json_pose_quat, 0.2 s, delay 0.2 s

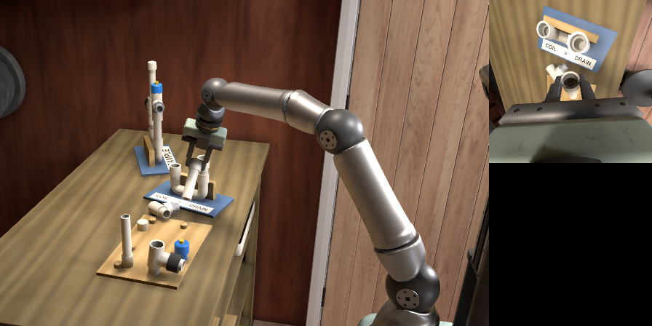R 601 -295 161, 26 -13 -96, -96 -13 -24, 33. Base. Camera 296 1071 783, 11 -91 -40, -99 -14 4
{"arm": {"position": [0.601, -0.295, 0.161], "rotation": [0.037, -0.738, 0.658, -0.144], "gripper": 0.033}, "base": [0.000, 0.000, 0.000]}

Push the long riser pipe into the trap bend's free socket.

{"arm": {"position": [0.628, -0.327, 0.199], "rotation": [-0.064, -0.765, 0.595, -0.238], "gripper": 0.023}}
